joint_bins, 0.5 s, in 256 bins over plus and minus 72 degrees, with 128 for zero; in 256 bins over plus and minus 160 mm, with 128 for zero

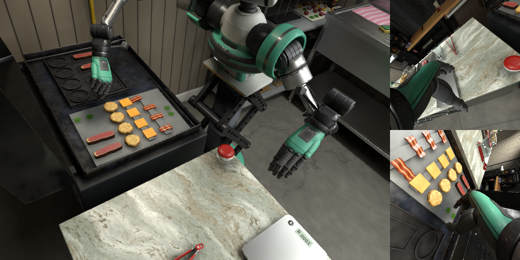R joints 107 47 -110 89 106 -44 -57, 592 -170 94, 40 -20 -89, 12 98 -17, 28, tips 15 17 125, 15 76 126, 6 44 74, -10 40 66, -22 39 59. L joints -7 49 59 122 68 -106 -5, 322 495 194, 0 0 -100, -100 0 0, 96, tips 15 12 123, 21 -106 124, 4 -106 125, -13 -107 122, -28 -104 102. Torso joints 300. Base. Camera 943 668 848, -52 -46 -72, -76 64 14

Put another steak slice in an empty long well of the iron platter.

117 97 136 99 135 137 131 74 128 128 128 128 128 128 128 128 128 128 128 128 128 128 128 128 128 128 128 128 128 128 255 128 128 128 128 128 128 128 128 128 128 128 128 128 128 128 129 128 128 128
